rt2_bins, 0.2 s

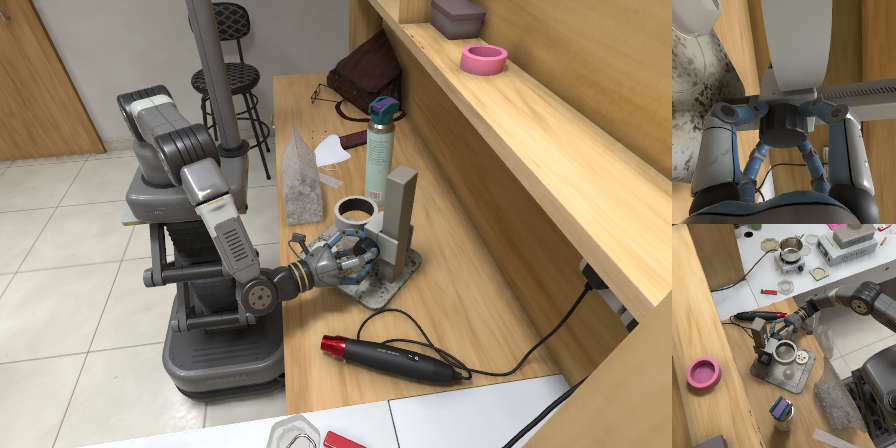R 353 430 117, -36 93 -5, 74 31 60, 47, tips 0 -32 123, 30 0 123, 0 29 123, -29 0 123. Camera 860 313 674, -73 9 -68, 14 99 -2

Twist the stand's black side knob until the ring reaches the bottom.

0 128 128 126 141 114 127 190 128 128 128 128 128 128 128 128 128 128 128 128
